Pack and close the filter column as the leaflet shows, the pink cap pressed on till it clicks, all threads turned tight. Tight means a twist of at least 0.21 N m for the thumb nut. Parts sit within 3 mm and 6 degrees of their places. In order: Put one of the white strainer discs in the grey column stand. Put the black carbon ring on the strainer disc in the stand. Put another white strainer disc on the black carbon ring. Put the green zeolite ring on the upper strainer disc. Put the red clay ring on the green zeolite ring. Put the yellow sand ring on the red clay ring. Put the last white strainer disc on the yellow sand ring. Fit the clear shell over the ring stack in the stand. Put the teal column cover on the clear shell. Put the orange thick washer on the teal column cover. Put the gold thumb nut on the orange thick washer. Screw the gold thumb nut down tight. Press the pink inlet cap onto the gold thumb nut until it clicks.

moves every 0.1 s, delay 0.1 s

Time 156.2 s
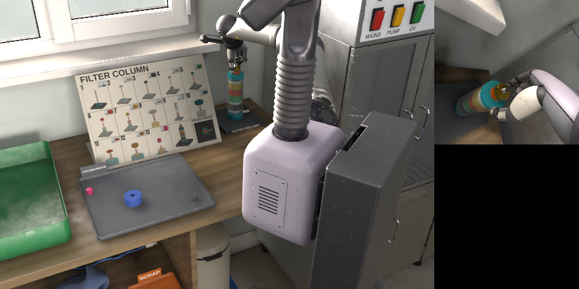C532 R517647616500600501542500591026t513515604i512571606m505536562r492533555e561604541

R509500495i500487499
R511500507i501489499
R511501523i501493499
R506501530i501502500
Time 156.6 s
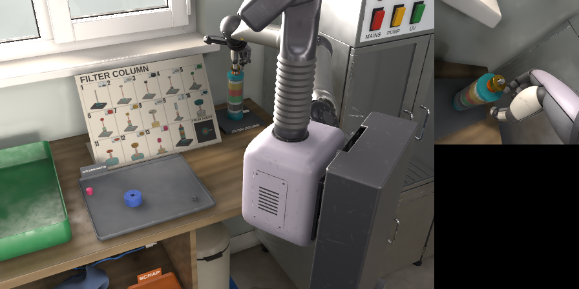C532 R520647617500600500542500591020t512515604i512558604m505536562r492533555e563604541

R497500526i500505501
R489500516i500506501
R485500508
R484500507
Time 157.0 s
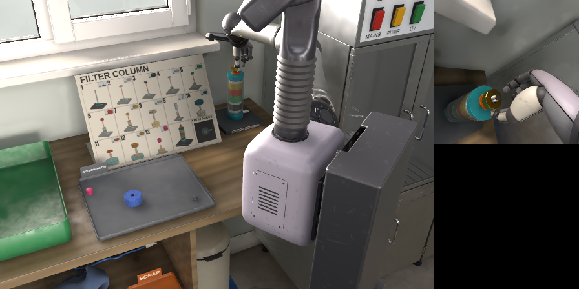C532 R519647624500600500542500591026t508511604i513563605m505536562r492534555e554604541

R484501509t507505501
R486501511t509508501
R490501513t510512501
R492501510t507513500
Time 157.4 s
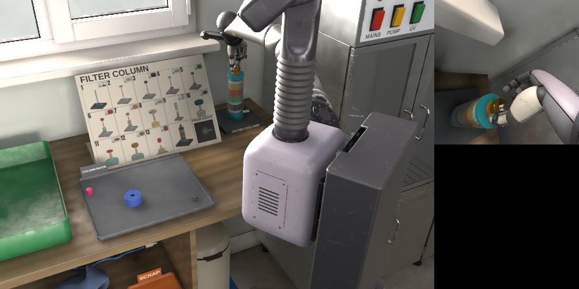C532 R514647626500600500541500591030t512507605i513564605m505536562r492534555e546605542

R489501503t503511499
R487500490t499505499
R487500474t497498500
R494500468t496495500
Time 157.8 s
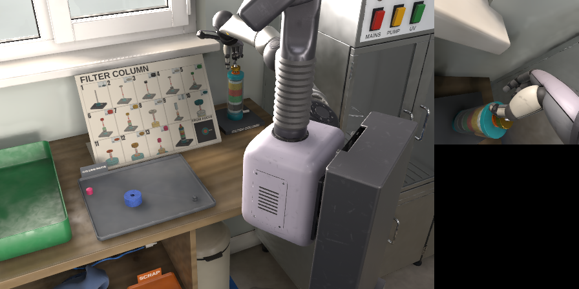C532 R511647627500600500542500591018t516520604i513564605m505536562r492534555e544605541

R504501472
R511501482
R514501490
R516501492
